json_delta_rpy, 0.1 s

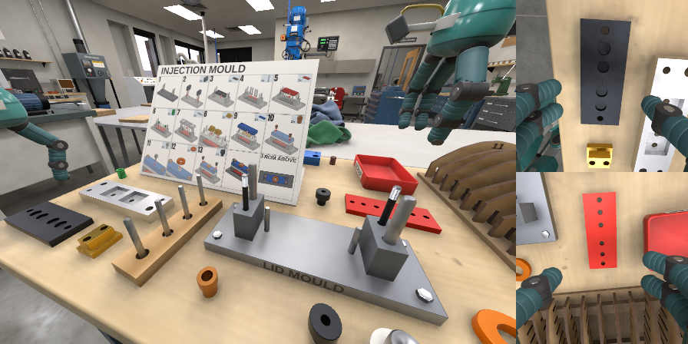R 465 -232 1016, 1 1 -100, 94 -34 1, 70, tips 0 -44 145, 12 43 147, -12 43 147. L 416 378 930, 0 0 -100, 95 -31 0, 69, tips 0 44 145, 12 -43 147, -12 -43 147. Base. Head 2 27. Camera 200 3 1069, 89 3 -45, 4 -100 0

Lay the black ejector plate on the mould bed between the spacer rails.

{"right": {"grip": 0.56}, "left": {"position": {"x": 0.0, "y": -1.0, "z": -11.0}, "grip": 0.56}}
